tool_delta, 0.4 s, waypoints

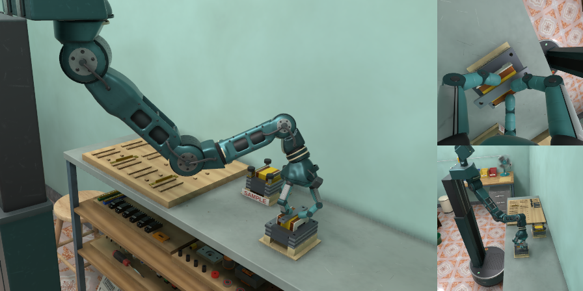R 221 573 978, -14 97 -22, -96 -8 25, 27, tips 0 -27 137, 9 5 132, -24 14 135. Base. Camera 665, 2 36 93, 100 -5 0

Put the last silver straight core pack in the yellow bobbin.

R499500501500500500513t500502500i511507505m493504501 B500500500
